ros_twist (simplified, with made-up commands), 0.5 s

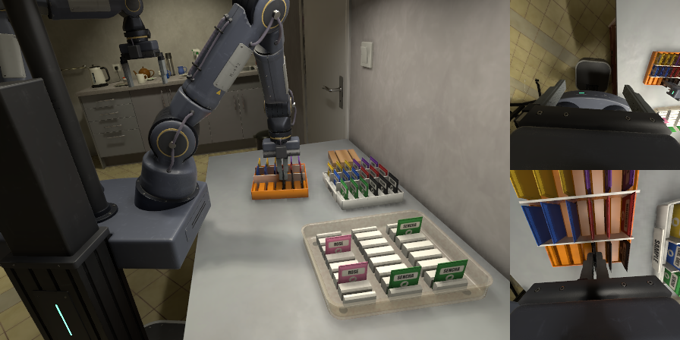R 277 -432 69, -1 0 -100, 5 -100 0, 5. L 378 -1 381, 0 0 -100, 0 -100 0, 110. Base. Camera -605 -508 500, 89 17 -41, 13 -99 -11

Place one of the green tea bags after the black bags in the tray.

right_twist: {linear: {x: 0.001, y: -0.001, z: 0.003}, angular: {x: 0.00, y: 0.00, z: 0.00}}
right_gripper: {position: 0.018}
left_twist: {linear: {x: 0.000, y: 0.000, z: 0.000}, angular: {x: 0.00, y: 0.00, z: 0.00}}
left_gripper: {position: 0.110}
cmd_vel: {linear: {x: 0.000, y: 0.000}, angular: {z: 0.000}}
